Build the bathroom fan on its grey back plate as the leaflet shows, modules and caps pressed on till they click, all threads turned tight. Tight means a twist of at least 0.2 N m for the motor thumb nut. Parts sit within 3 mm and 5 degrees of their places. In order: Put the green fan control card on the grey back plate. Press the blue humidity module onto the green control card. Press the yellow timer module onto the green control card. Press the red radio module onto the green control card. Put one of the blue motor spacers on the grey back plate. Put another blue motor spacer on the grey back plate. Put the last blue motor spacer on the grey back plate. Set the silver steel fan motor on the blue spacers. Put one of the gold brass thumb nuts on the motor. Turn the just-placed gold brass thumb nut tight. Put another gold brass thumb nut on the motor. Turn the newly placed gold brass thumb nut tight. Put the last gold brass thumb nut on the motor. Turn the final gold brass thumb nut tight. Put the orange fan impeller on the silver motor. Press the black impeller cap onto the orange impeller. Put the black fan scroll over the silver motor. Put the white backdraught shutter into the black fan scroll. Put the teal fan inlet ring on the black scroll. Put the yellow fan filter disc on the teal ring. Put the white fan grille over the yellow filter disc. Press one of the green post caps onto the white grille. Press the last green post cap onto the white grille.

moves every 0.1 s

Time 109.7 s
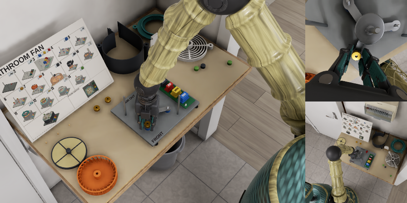C553 R495775429500600500600500496026e536607403

R500500500501446500500
R500500500500446500500
R500500499500446500500e515502533
R500500500500446500500
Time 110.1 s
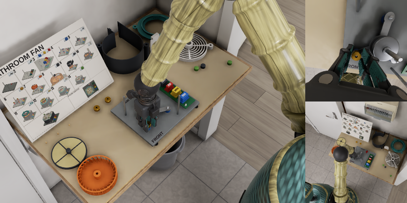C553 R494775429500600500570500571027e541607415

R500500500500446500500
R500500500500446500500
R501500500501447500500
R500500500501447500500
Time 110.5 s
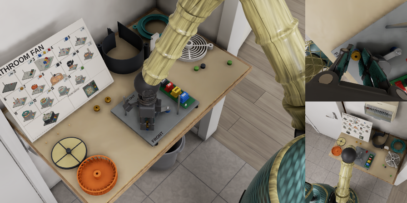C553 R495775429500600500495500600026e548609428

R500500499500446500500
R500499499500446500500e521515541
R501500500500446500500
R500500500500446500500
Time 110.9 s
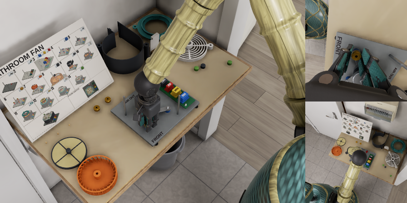C553 R495775429500600500422500563026e557615445

R499500500500446500500
R500500499500446500500
R501500499500446500500
R500500500500450500473e516522529
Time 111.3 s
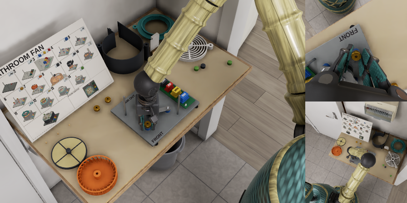C553 R495775429500600500401500486027e564624460

R500500500500470500500
R500500500500495500500
R500500499500522500500
R500500499500544500500
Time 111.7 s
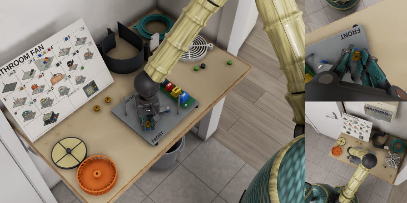C553 R494775429500600500400500493021e566626462

R500500499500553500500e484479471
R500500500500555500500
R500500500500555500500
R500500500500555499500
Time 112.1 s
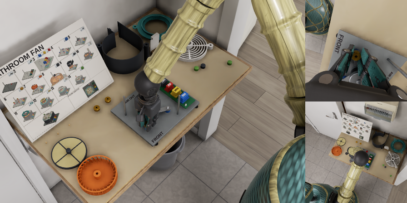C553 R495775429499600499428500569021e558616449

R500500500500554499500
R500500500500554499500e481486462
R500500500500554499500
R500500500500554499500
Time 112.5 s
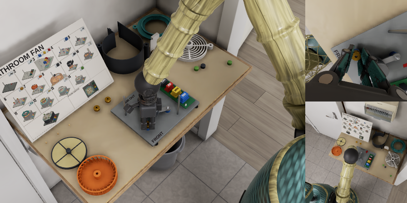C553 R495775429499600499503501600021e550610432

R500500500500554499500e482492467
R500499500500554499500
R500499500500554499500
R500499500500554499500
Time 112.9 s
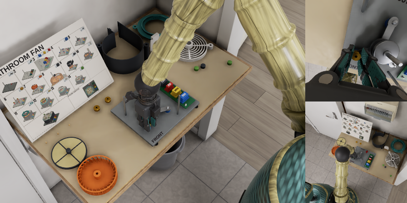C553 R495775429499600499576501565021e543607418

R499499500500554499500
R499499500500554499500e486499472
R499499500500554499500
R500499500500554499500
